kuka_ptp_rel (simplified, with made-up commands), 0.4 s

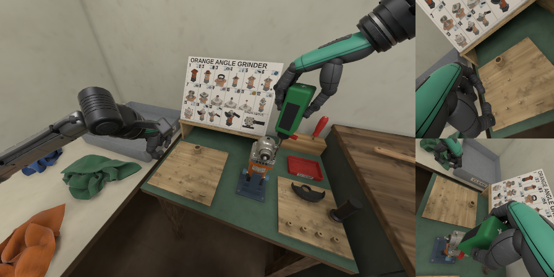R joints 90 64 -45 115 102 -88 2, 435 -192 369, 0 0 -100, 64 77 0, 35, tips 19 23 124, 21 73 125, 3 72 125, -12 66 122, -27 69 109. L joints 65 56 -49 130 55 -86 47, 462 136 203, 1 0 -100, -96 27 -1, 7, tips 18 -31 106, 18 -63 108, 6 -44 74, -10 -40 66, -21 -39 59. Torso joints 224. Base. Head 0 31. Camera 155 0 514, 77 0 -64, 0 -100 0

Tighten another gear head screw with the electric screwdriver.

R: PTP_REL {A1 0.94, A2 1.96, A3 1.83, A4 -0.90, A5 1.80, A6 -1.96, A7 -0.95}
R: GRIP(21.0)
R: SET_thumb({thumb_x -1.6, thumb_y 0.0, thumb_z 0.0})
R: SET_ring({ring_x 0.8, ring_y -2.8, ring_z -0.2})
L: PTP_REL {A1 0.02, A2 -0.01, A3 0.00, A4 0.12, A5 -0.02, A6 -0.08, A7 0.09}
L: GRIP(7.8)
